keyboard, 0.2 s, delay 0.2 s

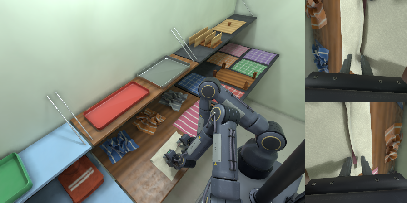R 84 988 619, -48 75 46, -54 -66 52, 24. L -12 987 519, -48 74 47, 53 67 -52, 24. Base. Camera 1013, -7 69 73, 100 10 0

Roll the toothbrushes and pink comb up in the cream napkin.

R> a4 w3 L> a4 w3
